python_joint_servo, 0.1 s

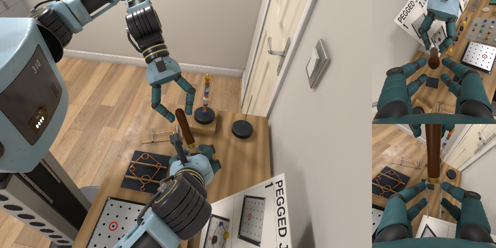R joints 49 54 -42 109 -77 66 -156, 485 -98 224, 15 78 -61, 92 12 37, 24, tips 19 -20 130, 19 20 130, -19 20 130, -19 -20 130. L joints 111 47 -98 125 -91 46 -85, 445 -8 287, 36 -61 -70, -93 -28 -24, 28, tips 19 22 131, 19 -22 131, -19 -21 131, -19 22 131. Torso joints 705. Base. Camera 457 -400 699, 1 65 -76, 100 0 1
right.servo_j([0.852, 0.936, -0.735, 1.905, -1.349, 1.152, -2.728])
right.gripper.move(0.024)
right.move_thumb(0.019, -0.020, 0.130)
right.move_index(0.019, 0.020, 0.130)
right.move_middle(-0.019, 0.020, 0.130)
right.move_ring(-0.019, -0.020, 0.130)
left.servo_j([1.939, 0.820, -1.705, 2.181, -1.595, 0.795, -1.483])
left.gripper.move(0.028)
left.move_thumb(0.019, 0.022, 0.131)
left.move_index(0.019, -0.022, 0.131)
left.move_middle(-0.019, -0.021, 0.131)
left.move_ring(-0.019, 0.022, 0.131)
torso.move(0.705)
base.move(0.000, 0.000, 0.000)

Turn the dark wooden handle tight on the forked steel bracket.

right.servo_j([0.852, 0.937, -0.735, 1.905, -1.348, 1.153, -2.727])
right.gripper.move(0.010)
right.move_thumb(0.019, 0.006, 0.118)
right.move_index(0.018, -0.021, 0.105)
right.move_middle(-0.020, -0.021, 0.104)
right.move_ring(-0.020, 0.021, 0.104)
left.servo_j([1.942, 0.812, -1.699, 2.216, -1.634, 0.801, -0.800])
left.move_middle(-0.019, -0.022, 0.131)
left.move_ring(-0.019, 0.021, 0.131)
